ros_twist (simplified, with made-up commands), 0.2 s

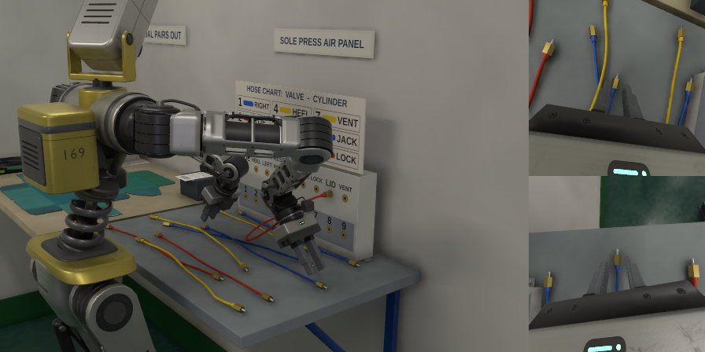R 417 -285 48, 9 -58 -81, -99 -15 0, 30. L 442 198 47, -4 59 -81, 100 8 0, 21. Base. Camera -528 -1244 617, 61 75 -25, 77 -63 1

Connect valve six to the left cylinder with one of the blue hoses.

right_twist: {linear: {x: 0.005, y: -0.010, z: -0.050}, angular: {x: 0.00, y: 0.00, z: 0.00}}
right_gripper: {position: 0.030}
left_twist: {linear: {x: -0.009, y: 0.014, z: -0.050}, angular: {x: -0.03, y: 0.03, z: -0.12}}
left_gripper: {position: 0.021}
cmd_vel: {linear: {x: 0.000, y: 0.000}, angular: {z: 0.00}}
